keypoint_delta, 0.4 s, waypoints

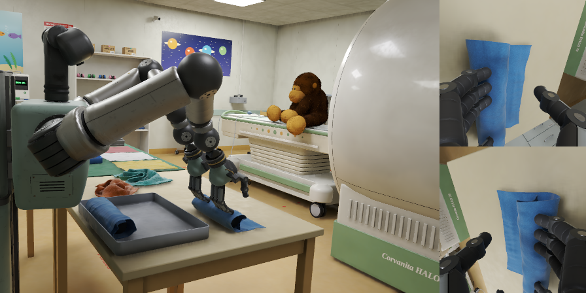R 69 346 1187, 43 86 27, -73 51 -46, 60, tips 0 -40 145, 23 38 146, 0 38 147, -23 38 146. L -8 349 1307, 42 87 26, 74 -50 46, 60, tips 0 40 145, 23 -38 147, 0 -38 147, -23 -38 147. Base. Camera 1233, 1 15 99, 100 -5 0

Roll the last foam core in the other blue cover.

R491506494520463513541482527t500499500i500500500r500500500 L491507493528455518537487525t500501500i500499500m500499500r500500500 B500500500
